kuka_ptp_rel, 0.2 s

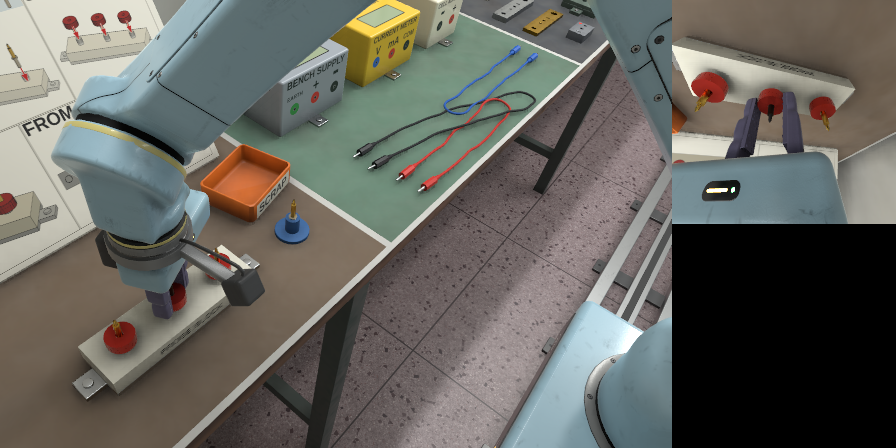R joints -25 38 7 102 -18 46 -4, 510 256 52, 0 1 -100, -44 90 1, 27. Torso joints 462. Camera 232 410 490, 37 -58 -72, -78 -62 11

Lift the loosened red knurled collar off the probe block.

PTP_REL {A1 4.75, A2 0.04, A3 6.46, A4 1.12, A5 -6.30, A6 0.20, A7 -20.07}
GRIP(8.9)
